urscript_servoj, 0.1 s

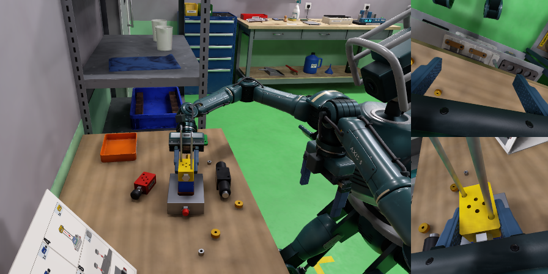R joints 95 61 -99 89 -33 51 -69, 539 -197 111, 23 83 -50, 96 -27 0, 46. L joints 105 32 -68 124 118 -106 98, 290 94 188, 0 0 -100, 0 100 0, 110. Torso joints 251. Base. Camera 734 556 646, -28 -83 -48, -95 30 3
servoj([1.6581, 1.0664, -1.7247, 1.5496, -0.5785, 0.8986, -1.2100]) # right
rq_move(148) # right
servoj([1.8253, 0.5637, -1.1916, 2.1592, 2.0540, -1.8584, 1.7089]) # left
rq_move(0) # left
set_torso([0.251])
set_base([0.000, 0.000, 0.0000])

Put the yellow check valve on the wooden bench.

servoj([1.6979, 1.0694, -1.7142, 1.5549, -0.5906, 0.9238, -1.1631]) # right
rq_move(172) # right
servoj([1.8266, 0.5650, -1.1900, 2.1628, 2.0560, -1.8577, 1.7115]) # left
